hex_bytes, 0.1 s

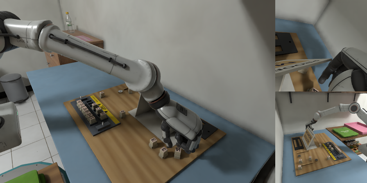R 148 446 405, 0 100 0, 96 0 -27, 25, tips 21 34 176, 21 99 178, 9 62 105, -14 57 94, -30 56 85. Base. Camera 511, 0 49 87, 100 0 0

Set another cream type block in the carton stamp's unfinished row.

800800800800800800D04800800800800800800800800800800800800800800800800800800
